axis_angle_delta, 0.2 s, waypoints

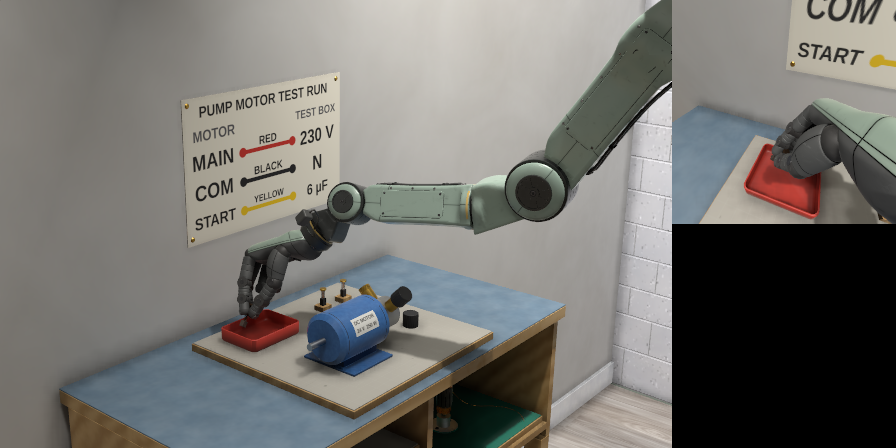R 783 91 74, 13 48 -87, 97 -26 0, 0, tips 19 49 148, 30 62 150, 8 61 150, -13 50 73. Base. Camera -63 1484 751, 42 -86 -30, -90 -44 0

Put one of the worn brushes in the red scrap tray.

position: -0.3 -0.8 -0.8; rotation: 0.09 -0.81 -0.57 0.1; gripper: 0.0; thumb: 0.1 0.3 -0.1; index: -0.1 -0.2 -0.1; middle: 0.0 -0.1 -0.1; ring: 0.0 0.0 0.1
